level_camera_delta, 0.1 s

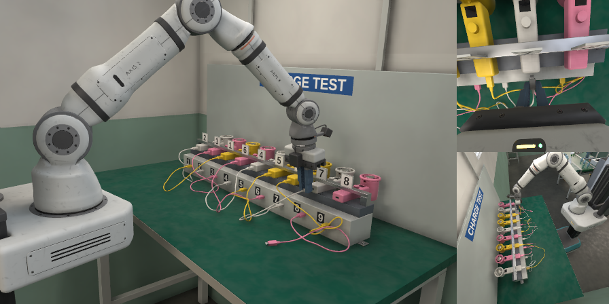R 229 349 1043, 13 99 10, 60 0 -80, 11. Base. Camera 472, 1 23 97, 100 -2 0

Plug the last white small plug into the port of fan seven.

R505501503500500499489 B500500500
